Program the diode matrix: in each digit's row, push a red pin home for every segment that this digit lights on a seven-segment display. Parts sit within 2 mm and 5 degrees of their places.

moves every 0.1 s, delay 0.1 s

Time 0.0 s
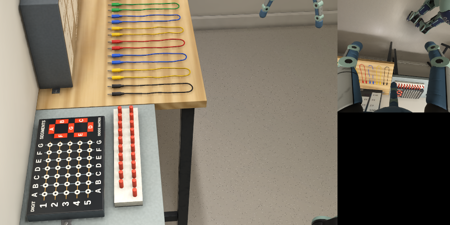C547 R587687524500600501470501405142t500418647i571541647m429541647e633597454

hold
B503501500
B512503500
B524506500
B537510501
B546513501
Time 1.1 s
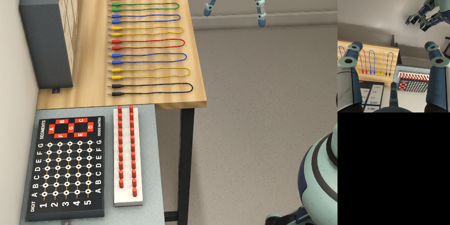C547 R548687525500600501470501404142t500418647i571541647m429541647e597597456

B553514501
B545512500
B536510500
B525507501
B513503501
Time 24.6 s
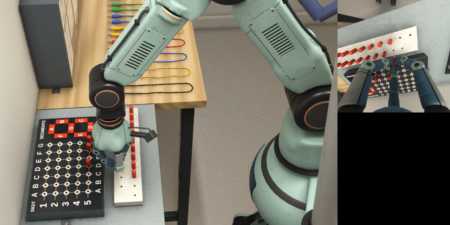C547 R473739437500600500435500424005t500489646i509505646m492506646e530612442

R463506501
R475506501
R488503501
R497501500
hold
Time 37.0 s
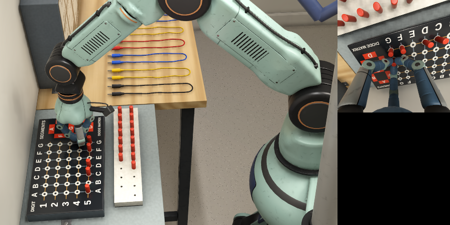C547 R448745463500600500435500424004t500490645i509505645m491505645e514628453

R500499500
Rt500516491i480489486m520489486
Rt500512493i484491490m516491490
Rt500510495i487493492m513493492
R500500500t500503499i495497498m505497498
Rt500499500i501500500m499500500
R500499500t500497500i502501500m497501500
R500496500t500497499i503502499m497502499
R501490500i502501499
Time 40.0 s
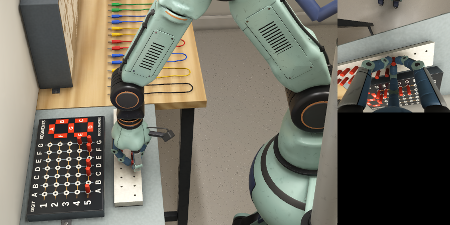C547 R484748444500600500435500424008t500488647i510506647m489507647e530611445

R499487500t500513492i483490488m517490488
R498475501t500511494i486492491m514492491
R491473503
R482478506t500511494i485492490m515492490
R469486510m516491490
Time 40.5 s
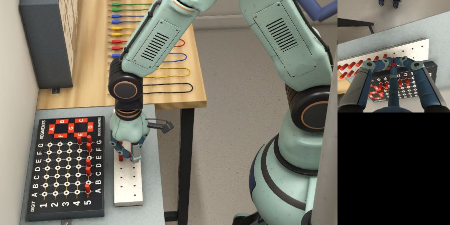C547 R483739445500600500435500424005t500490646i509505646m490506646e536608445

R461493513
R457499515t500512494i484491490
R457503515t500512493
R459508514
R462511513
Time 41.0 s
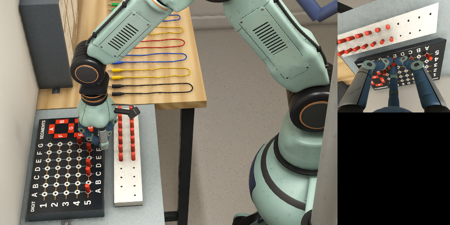C547 R462736452500600500435500424005t500490646i509505646m490506646e526615448

R471512509
R482510506i483491489m517490489
R491506503
hold
hold
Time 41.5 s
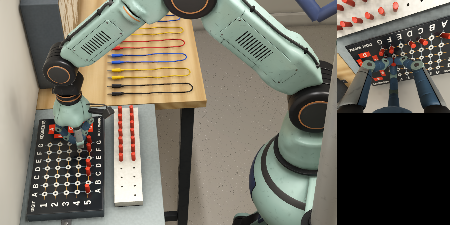C547 R449741456500600500435500424005t500490646i509505646m490506646e516625450

Rt500513493i483491488
hold
R500501499
R500503499
R500506499
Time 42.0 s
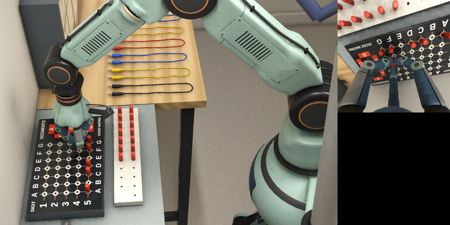C547 R449741456500600500435500424005t500490646i508505646m490506646e516624450

R500508500m518490488
R500511500
R500514500
R500514500
R500511500t500514492i481490488m519490488
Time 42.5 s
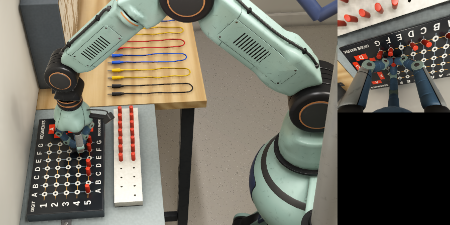C547 R448745456500600500435500424004t500490646i508505645m490505646e514627450

R500504500t500515491i480489487m520489487
R500498500t500516491i479488486m521488486
R500498500i478488485m522487485
hold
Ri479488485m521488485
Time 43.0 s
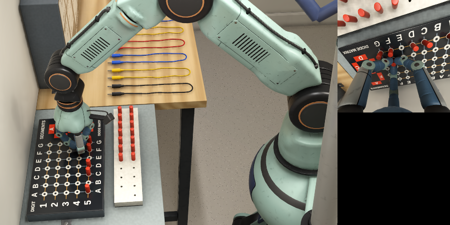C547 R449745456500600500435500424004t500490646i508504646m490506646e514627450

hold
Rt500512494i484491490m516491490
Rt500504498i494497497m506497497
Rt500499500i501501500m499500500
R500498500t500497500i503502500m497502500
R500496500t500496500i503502500m497502500
R501490500
R504485499i503502500
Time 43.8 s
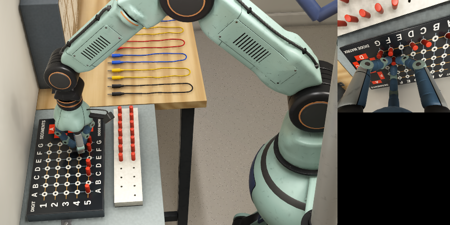C547 R449744456500600500435500424012t500486646i512506646m487507646e515626450

R511486498t500498500m499501500
R520492496m499501500
R530498494t500498500i502501500
R538503492
R541506492m499500500
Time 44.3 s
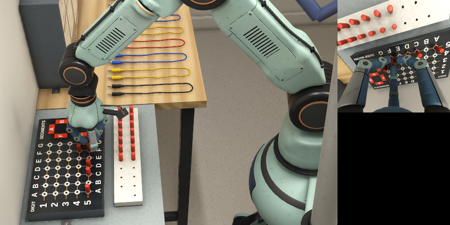C547 R459739454499600500435500424017t500483646i514508646m486509646e522619449

R540507492
R531506494
R519505496
R509503498
hold
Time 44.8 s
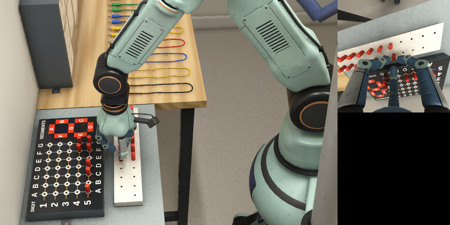C547 R475743450499600500435500424018t500483646i515508646m485508646e530612448

hold
hold
R500509500t500504500i497498500m504498500
R500516500
R500513500i496498500
R500505500t500504500i496498500m504498500
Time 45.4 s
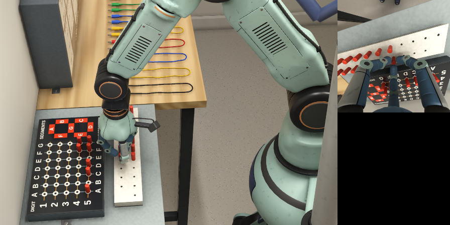C547 R476747450500600500435500424012t500486646i513507646m488507646e527614448

R501502500t500504500i496498500m504498500
R500499500t500499500i499500500m501500500
R500487500t500508495i488493492m512493492
R498475499t500517489i478487483m522487482
R491474495t500519488i476486481m524486481
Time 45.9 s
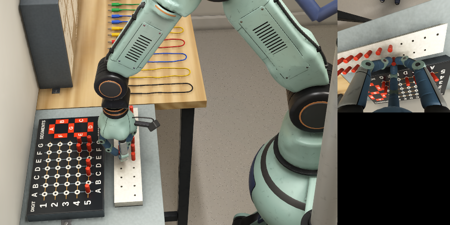C547 R475744450500600500435500424006t500488645i510505645m491505646e528614448

R482481490t500520488i476486481m524486481
R470489485t500521487i474485479m526485479
R462496480t500522486i473485478m527484478
R460503478m527484477
R463507479
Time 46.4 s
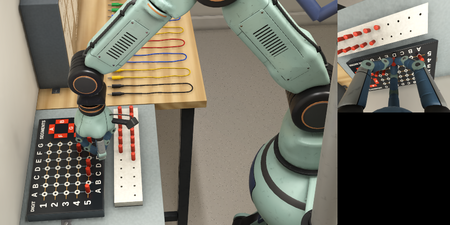C547 R461737443500600500435500424004t500490645i509505645m492505645e527614445

R471510484i473484478
R482511490m526483478
R492507496
hold
hold
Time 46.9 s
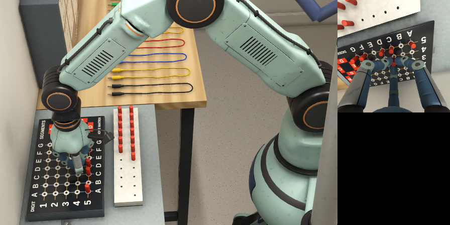C547 R450741437500600500435500424004t500490645i509505645m492505645e517623441

hold
R499502500
R499503499
R499505499
R500508500
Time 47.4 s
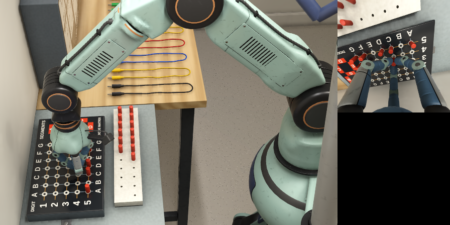C547 R450742437500600500435500424004t500490645i509505645m492505645e517623441

R500512500
R500514500
R500513500
R500512500
R501504500t500522486i472484477m528484477
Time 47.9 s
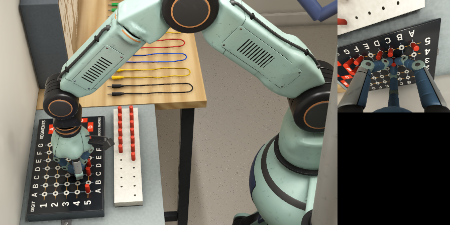C547 R450746437499600500435500424004t500490644i509505644m492505644e515626441

R500498500
R500498500t500522485i472483476m529483475
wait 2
Rt500512494i484491490m516491490
Rt500500501i499500500m501500500
R500498500t500498500i502501500m498501500
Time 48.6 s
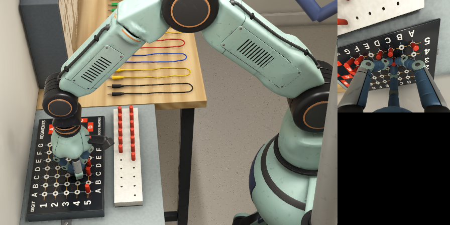C547 R450745437500600500435500424005t500489645i509505645m491506645e515625441

R501495500t500498499
R503488501
R508482503
R521485509t500499500i501501500m499501500
R534492515t500498501i503502501m497501501
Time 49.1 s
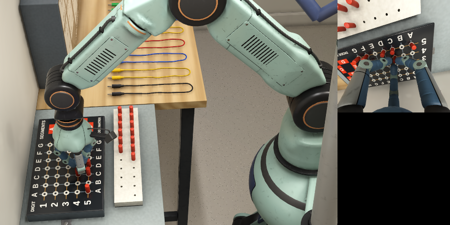C547 R452740438500600500435500424009t500487644i511506645m490507645e518622441

R543498519t500497502m496502502
R546503520t500497502i503502501
R545507520i502501501
R542509519
R532508514t500499500m499500500
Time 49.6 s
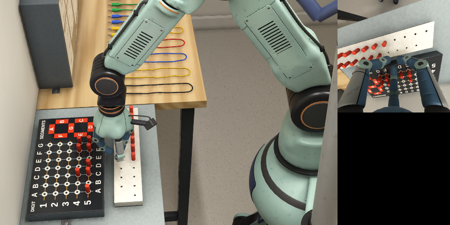C547 R476741448499600500435499424016t500484646i514508646m486508647e530612446

R521506509
R510503504
hold
hold
hold
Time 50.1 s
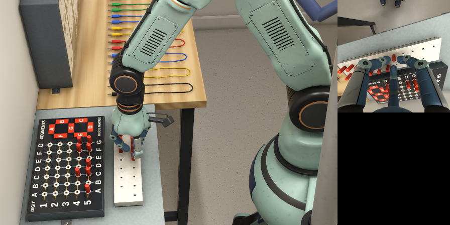C547 R484743451500600500435500424018t500483646i514508646m485508647e534609448

R499509500t500504500i497498500m505498500
R499516500
R499512500t500504500i496498500m505497500
R500505500t500504500i496498500m504497500
Rt500501500i499500500m501499499
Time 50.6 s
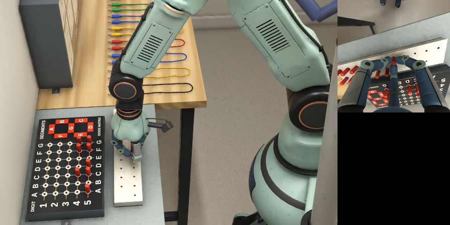C547 R483747451500600500435500424009t500487646i512507646m490506647e531612448

R500499500t500508496i490494494m511494493
R500487500t500515491i481488486m521488485
R499475499t500517490i478487484m522487484
R492474495m521489485
R482479489t500517490i477487484m521489485
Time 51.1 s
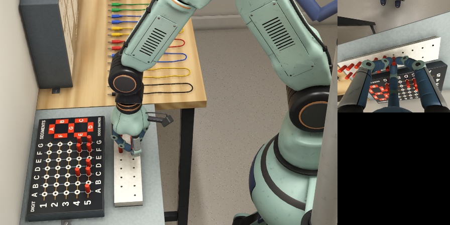C547 R483740451500600500435500424004t500489645i510506645m492504645e534609448

R472487482i477487483
R464494477
R461500475
R461504475
R462508476
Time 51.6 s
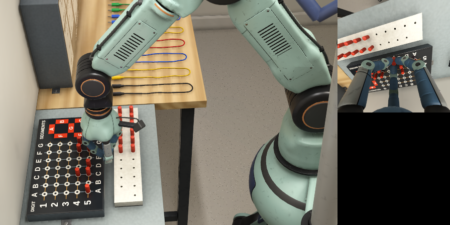C547 R465736440500600500435500424004t500489645i510506645m492504645e529612443

R465510478
R473510482
R482508488
R492504495
hold
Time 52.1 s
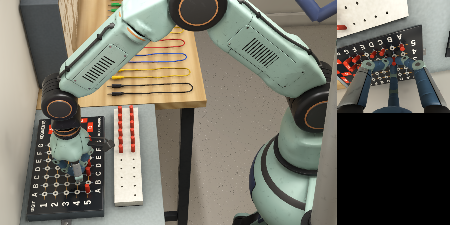C547 R451741430500600500435500424004t500489645i510506645m492504645e518623438

hold
hold
R499502500
R499504500
R499506500
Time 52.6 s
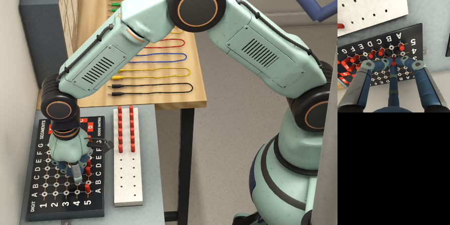C547 R450741430500600500435500424004t500489645i510506645m492504645e517623438

R499508500
R500512500
R500514500
R500514500t500518489i477486482m522490485
R500511500
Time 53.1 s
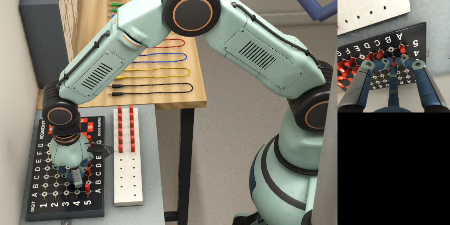C547 R450746430500600500435500424004t500490645i510506645m492504645e515625438

R500504500i476486482m524487482
R500499500t500519488i475486481m525486480
R500498500
Ri474485480
hold
hold
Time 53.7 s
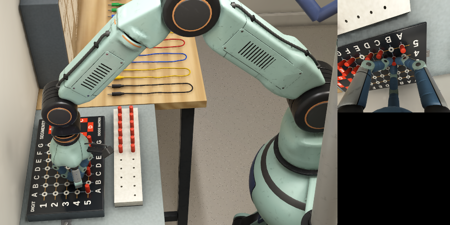C547 R450745430500600500435500424004t500490645i510506645m492504645e515626438

Rt500510494i486492491m514492491
Rt500501500i499500500m501500500
R500498500t500498500i502501500m498501500
R500495500t500497500i502502500m497502500
R500489500
R501484501
R507486507t500499500i501500500m497502500
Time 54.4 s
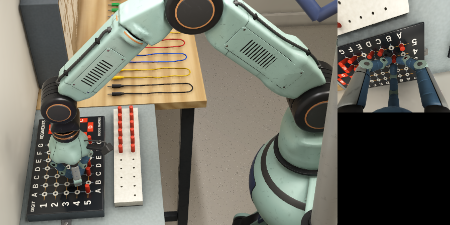C547 R450742430500600500435500424011t500486645i512508645m489506645e516624438

R514491515t500498501i502500501m497502501
R521497523t500497501i502501501m497502501
R526501529
R530504532m498501501
R530506533
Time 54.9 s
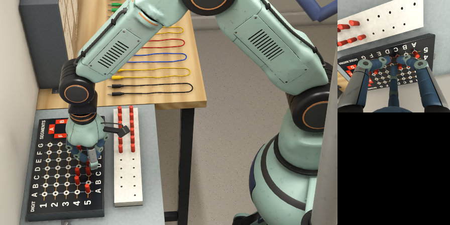C547 R460739442500600500435499424016t500483646i514508646m486508646e523618443

R529507532i501500500
R527506529
R520505522
R512503514
R506502507
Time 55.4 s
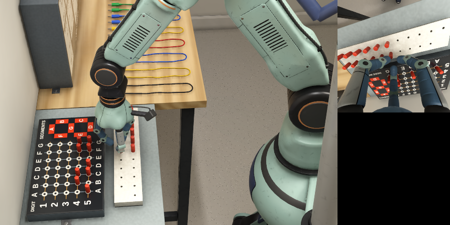C547 R474742456499600500435499424018t500483646i515508646m485509647e529613450

R502501502
hold
hold
R500509500t500504500i496498500m504497500
R500516500
R500513500t500504500m505497500
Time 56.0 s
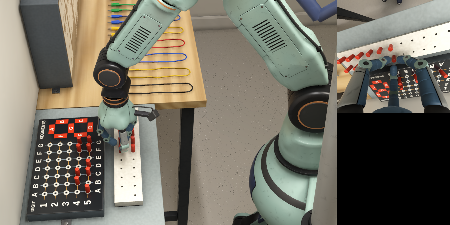C547 R475745458500600500435500424015t500485646i514508646m486508647e528613451

R500506500t500504500i496498500m505498500
Rt500502499i497498498m504498498
R500498500t500510495i486492492m514492491
R500487500t500517489i478487483m523487482
R498475500t500518489i477487483
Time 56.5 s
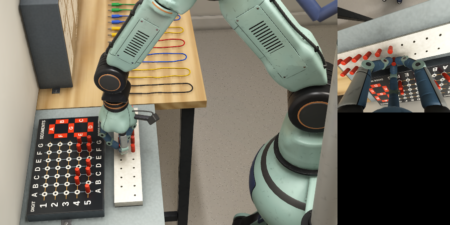C547 R475747458500600500435500424006t500489646i510505646m491505646e526615451

R490472501t500515492i481490487m519489487
R480474502t500512493i483491489m516491489
R467480504t500513493m517490489
R457485506
R454494506t500514492i481489487m519490487
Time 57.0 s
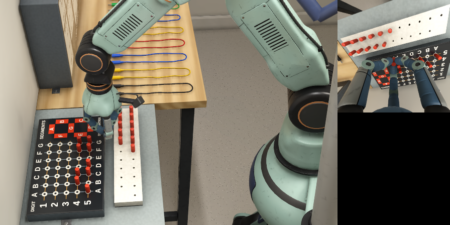C547 R464733459500600500435500424005t500489645i510505645m491505645e530613450

R455501506t500516491i479488485m521488485
R460510505t500518489i477487483m524487482
R466516504t500517490i478488484m522488484
R479518503t500518489i477487483m523487482
R491516502t500519488i476486481m524486481
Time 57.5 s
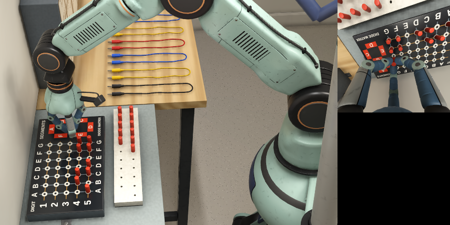C547 R442737462501600500435500424004t500489645i509505645m491504645e515626452

R498509501t500517490i478488484m521488484
R500503500t500513493i483490489m517491489
hold
hold
R501502500
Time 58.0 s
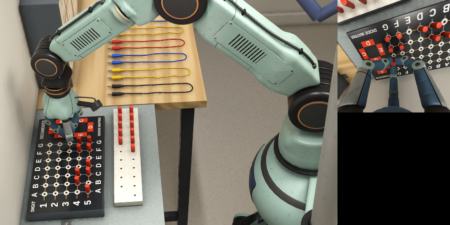C547 R441740462500600500435500424005t500489645i510505645m491505645e513629453

R501505500
R500507500
R500508500
R500511500
R500514500t500514492i481490488m518490488
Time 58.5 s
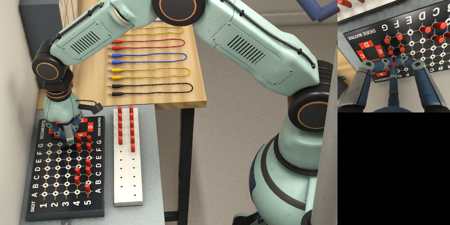C547 R441744462500600500435500424005t500489645i510505645m491505645e512630453

R500513500t500516491i479488486m520489486
R500511500t500518489i477487483m522487483
R501504500t500519489i475486482m524487482
R501498500i475486481m525486480
R501498500t500519488i475485480
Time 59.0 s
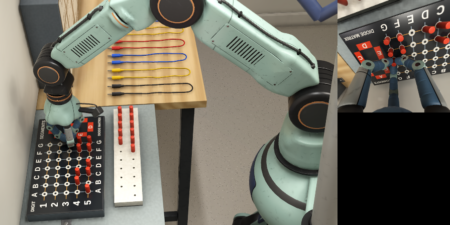C547 R441746462500600500435500424004t500490645i509505645m491505645e511632453

hold
R500498500t500517490i477487483m523487483
Rt500518489i476486482m524487481
Rt500515491i480489486m520489486
R500499500t500505497i493496496m507496496
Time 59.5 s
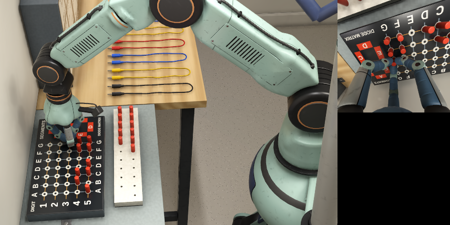C547 R441745462500600500435500424004t500490645i510505645m491505645e511632453

Rt500499500i501500500m499500500
R501498500t500497500i503502500m497502500
R501495500t500497500
R502489500
R504485499t500499500
R512486499m498501500
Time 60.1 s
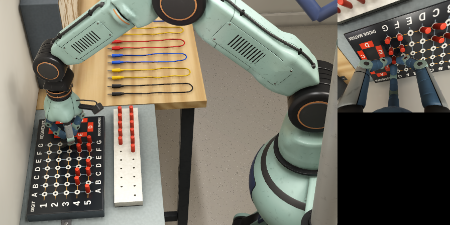C547 R442742462500600500435500424012t500486645i513507645m488506645e512630453

R522491498t500498501i501501501
R534496497i502501501m497502501
R543500496t500497501
R548503496
R550506496
